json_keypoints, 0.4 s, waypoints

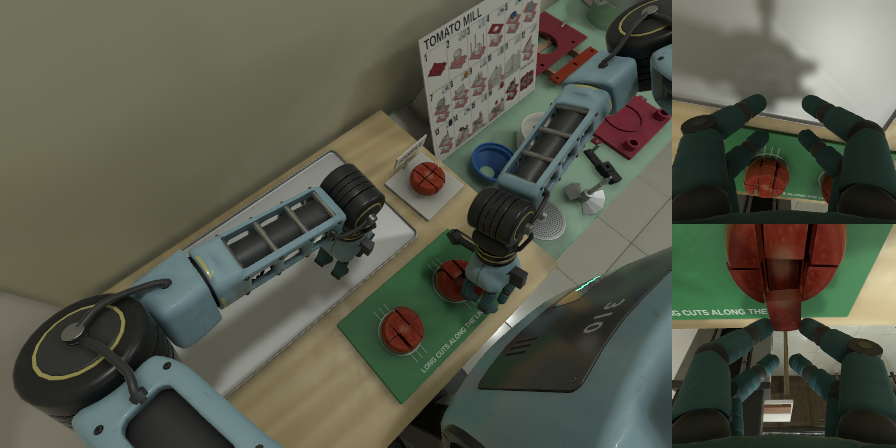R 149 -121 931, -40 -4 -91, 9 -100 0, 20, tips 19 -16 131, 19 20 132, -19 12 130, -19 -12 130. L 363 59 949, 0 0 -100, 30 -96 0, 30, tips 18 23 131, 19 -23 131, -19 -22 131, -19 22 131. Base. Camera 198 206 1554, 34 -26 -90, -57 -82 2
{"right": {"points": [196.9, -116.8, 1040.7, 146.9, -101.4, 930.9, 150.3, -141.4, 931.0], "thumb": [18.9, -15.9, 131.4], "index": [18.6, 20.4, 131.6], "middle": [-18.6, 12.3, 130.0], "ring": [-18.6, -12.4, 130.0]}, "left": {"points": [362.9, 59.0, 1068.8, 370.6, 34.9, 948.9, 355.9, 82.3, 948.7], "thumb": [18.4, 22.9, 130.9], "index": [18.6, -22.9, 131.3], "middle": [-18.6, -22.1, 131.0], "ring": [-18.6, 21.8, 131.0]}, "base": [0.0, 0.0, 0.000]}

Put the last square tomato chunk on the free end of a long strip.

{"right": {"points": [196.6, -116.9, 1022.3, 147.4, -108.1, 912.5, 149.2, -133.3, 912.6], "thumb": [18.9, -12.3, 130.4], "index": [18.6, 14.2, 130.1], "middle": [-18.6, 12.1, 129.9], "ring": [-18.6, -12.1, 129.9]}, "left": {"points": [362.9, 58.9, 1068.8, 370.7, 34.7, 948.9, 355.9, 82.5, 948.7], "thumb": [18.4, 23.0, 130.6], "index": [18.6, -23.1, 131.8], "ring": [-18.6, 22.0, 131.0]}, "base": [-0.2, -0.1, 0.000]}
